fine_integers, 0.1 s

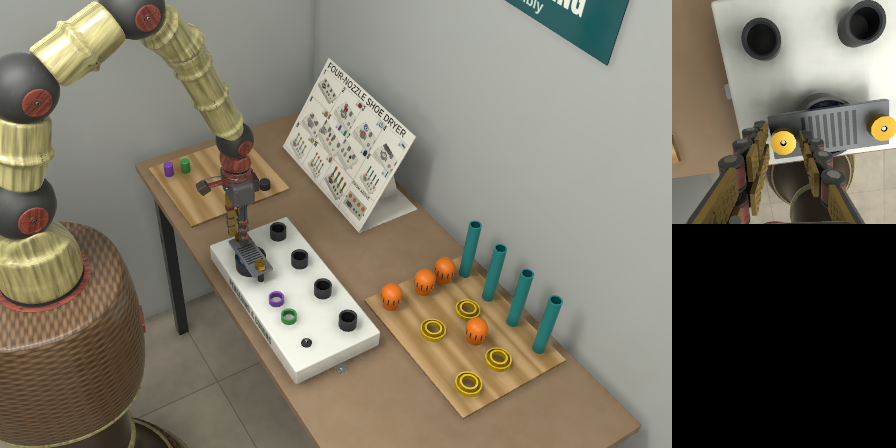R 461 188 870, -1 0 -100, 13 -99 0, 33. Base. Camera 228 -1116 2144, 25 68 -69, 95 -31 4
46052,18803,86997,31342,2090,-88,3276,0,0,0

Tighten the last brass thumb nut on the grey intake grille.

46114,18795,87032,29714,10124,-103,3279,6,-6,0
